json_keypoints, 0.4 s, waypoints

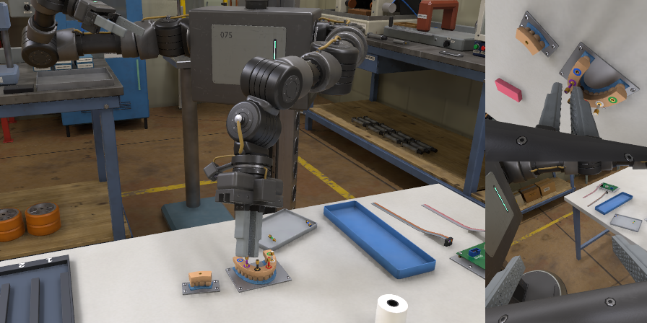R 379 -226 340, -8 90 -42, 99 13 10, 110. L 806 192 55, 51 9 -86, -73 57 -37, 12. Camera 1464 377 480, -89 -26 -37, -28 96 0
{"right": {"points": [387.7, -334.8, 390.0, 314.4, -234.8, 333.0, 442.6, -217.7, 346.4]}, "left": {"points": [744.7, 180.5, 157.6, 793.8, 200.7, 48.8, 817.5, 182.4, 60.9]}}

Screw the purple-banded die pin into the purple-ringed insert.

{"right": {"points": [387.9, -335.0, 389.9, 314.6, -235.0, 332.9, 442.7, -217.9, 346.3]}, "left": {"points": [745.0, 179.9, 157.6, 792.9, 186.3, 46.6, 818.8, 196.5, 63.1]}}
